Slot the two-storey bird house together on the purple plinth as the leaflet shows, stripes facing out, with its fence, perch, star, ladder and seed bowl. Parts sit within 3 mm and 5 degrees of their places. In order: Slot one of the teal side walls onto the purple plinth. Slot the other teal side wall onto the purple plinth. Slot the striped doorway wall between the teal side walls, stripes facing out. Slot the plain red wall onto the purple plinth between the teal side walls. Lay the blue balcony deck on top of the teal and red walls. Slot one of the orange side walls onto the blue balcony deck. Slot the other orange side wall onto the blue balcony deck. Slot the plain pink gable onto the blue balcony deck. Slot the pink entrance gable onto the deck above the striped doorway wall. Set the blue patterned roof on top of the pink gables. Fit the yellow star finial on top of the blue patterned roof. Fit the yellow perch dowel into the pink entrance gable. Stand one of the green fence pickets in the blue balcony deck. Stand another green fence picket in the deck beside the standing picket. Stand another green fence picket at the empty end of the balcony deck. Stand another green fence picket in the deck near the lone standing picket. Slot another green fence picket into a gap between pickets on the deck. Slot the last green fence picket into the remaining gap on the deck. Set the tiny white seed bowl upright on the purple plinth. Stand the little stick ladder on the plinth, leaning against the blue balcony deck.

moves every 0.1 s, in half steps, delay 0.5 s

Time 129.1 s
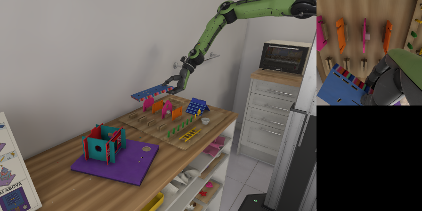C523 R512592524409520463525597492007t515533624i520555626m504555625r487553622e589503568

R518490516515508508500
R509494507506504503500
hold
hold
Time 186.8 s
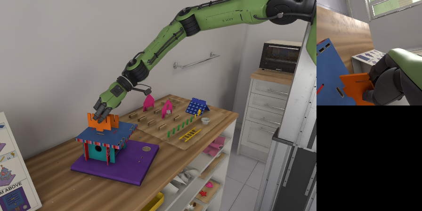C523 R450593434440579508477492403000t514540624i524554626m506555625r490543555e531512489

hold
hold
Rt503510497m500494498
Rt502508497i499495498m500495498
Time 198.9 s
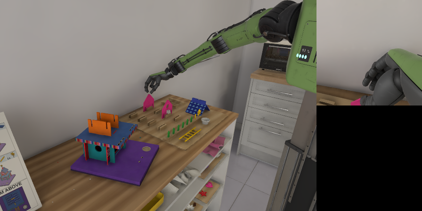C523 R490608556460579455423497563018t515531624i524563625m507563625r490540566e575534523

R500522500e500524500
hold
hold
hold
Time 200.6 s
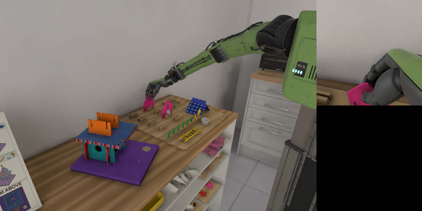C523 R490619556460579455423497563002t515537625i524555626m507554626r490540566e575545523

Ri499495498r500500497
hold
Rr500500497
hold
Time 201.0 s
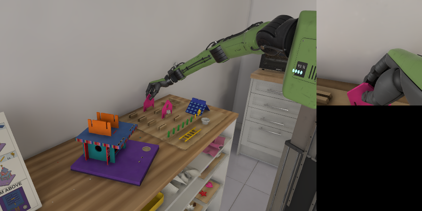C523 R490619556460579455423497563000t515539624i523554625m506554625r490540564e575545523

R500496500r500501497
R500484500e500486500
R500468500e500470500
R502456498r500501498e500458500
R502446498e498452500
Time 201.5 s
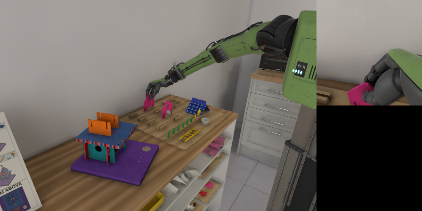C523 R490619556460579455423497563000t515539624i523553625m507553625r490540560e575545523

R502448498e498452500
R502452498e500454500
R502452498e500456500
R502452498e500456500
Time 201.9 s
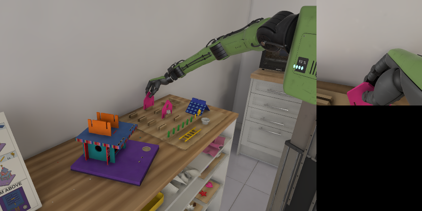C523 R490614556460579455423497563000t515539624i523553625m507553625r490541557e575541523

R504454497e500458500
R504454497e500458500
R502460498500502502500e502460500
R502472498e504470497
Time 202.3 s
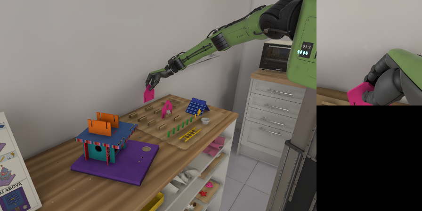C523 R490604556460579454422497563000t515539624i523553625m507553625r490542556e575531523

R502488498
hold
hold
hold
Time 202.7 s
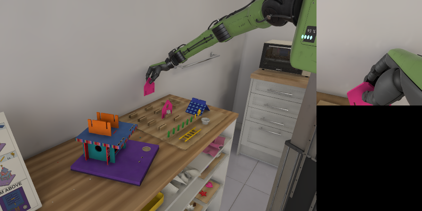C523 R490594556460579454422497563000t515539624i523553625m507553625r490542556e575521523

hold
R489488479499494496500
R478480457501486490500
R465476436500484488500
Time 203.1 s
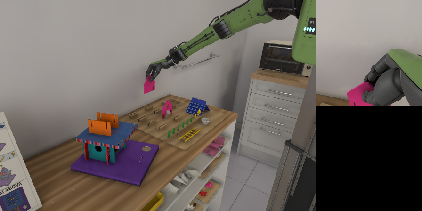C523 R490591556459579454423497564000t515539624i523553625m507553625r490542556e575517522

R459478421498484488500
R456480411499486490500
R456482411499490492500
R456482413499492496500
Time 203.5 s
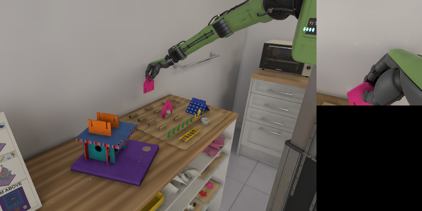C523 R489590553462580453421498561000t515539624i523553625m507553625r490542556e575516523

R456480413
R456476413500498502500
R458472415501498504500
R459468417501500506500
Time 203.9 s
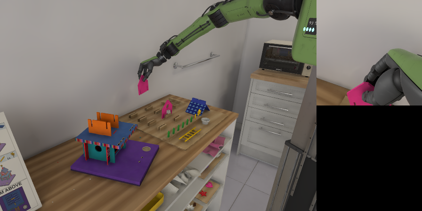C523 R480586536474582449415505552000t515539624i523553625m507553625r490542556e569505524

R459462419501504508500
R461454422502504512500
R464452428502504514500
R474460445502506512500
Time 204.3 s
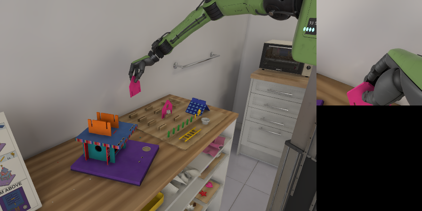C523 R471582517476582449413506549000t515539624i523553625m507553625r490542556e562497522

R483470464499504508500
R494484483
hold
hold
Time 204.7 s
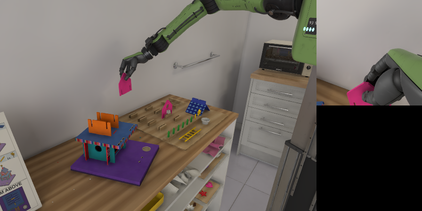C523 R463573500469581450414499551000t515539624i523554625m507553625r490542556e557491519

B500500501
B500500510
B500500527
R499498496 B500500545
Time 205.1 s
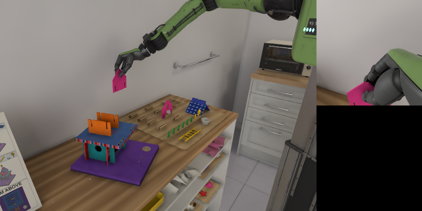C523 R459568493464579451416495553000t515539624i523554625m507553625r490542556e555488518

R497498494502500500500 B500500557
B500500562
R501498496 B500500559
B500500549
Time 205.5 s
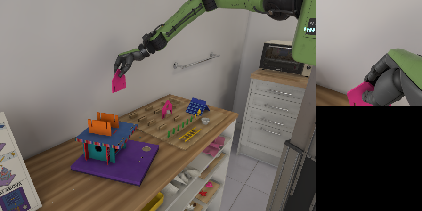C523 R458568490465579450415495552000t515539624i523554625m507553625r490542556e554488518

B500500533
R503500504 B500500514
R501502506
hold
